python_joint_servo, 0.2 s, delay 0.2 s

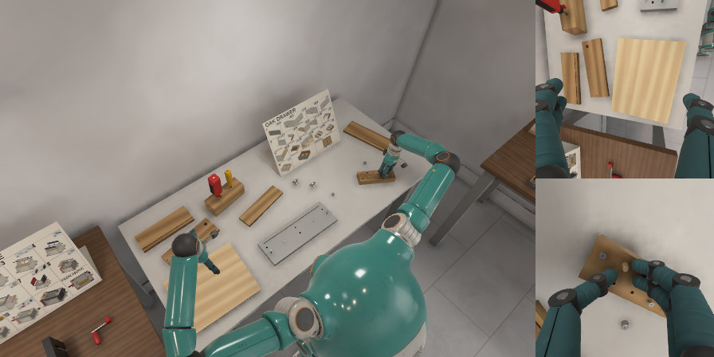R joints 62 105 -74 78 115 -66 -108, 366 -635 48, -6 4 -100, -4 100 4, 17, tips 0 -17 145, 12 16 146, -12 17 147. L joints 143 109 -97 117 116 -84 37, 420 332 336, 28 -23 -93, -96 -2 -28, 126, tips 0 80 143, 12 -79 144, -12 -79 144. Torso joints 431. Base. Camera -112 448 1403, 48 -36 -80, -61 -79 -2
right.servo_j([1.074, 1.832, -1.289, 1.365, 2.008, -1.149, -1.881])
right.gripper.move(0.017)
right.move_thumb(0.000, -0.017, 0.145)
right.move_index(0.012, 0.016, 0.146)
right.move_middle(-0.012, 0.017, 0.147)
left.servo_j([2.490, 1.909, -1.694, 2.039, 2.029, -1.460, 0.642])
left.gripper.move(0.126)
left.move_thumb(0.000, 0.080, 0.143)
left.move_index(0.012, -0.079, 0.144)
left.move_middle(-0.012, -0.079, 0.144)
torso.move(0.431)
base.move(0.000, 0.000, 0.000)

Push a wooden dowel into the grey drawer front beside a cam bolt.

right.servo_j([1.073, 1.834, -1.288, 1.365, 2.014, -1.152, -1.886])
right.gripper.move(0.019)
right.move_thumb(0.000, -0.019, 0.146)
right.move_index(0.012, 0.017, 0.146)
left.servo_j([2.491, 1.909, -1.693, 2.039, 2.029, -1.461, 0.642])
